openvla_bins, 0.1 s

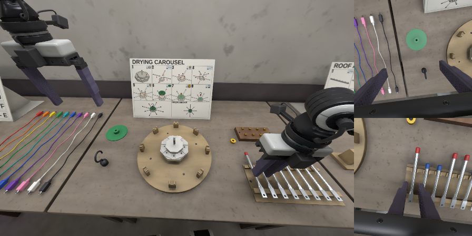R 275 174 382, 0 73 68, 100 3 -3, 26. L -321 -54 382, 0 73 68, 100 2 -3, 128. Base. Camera 1229, 0 -73 -68

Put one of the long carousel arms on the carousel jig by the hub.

128 133 133 128 128 128 39 128 128 128 128 128 128 255 128 128 128
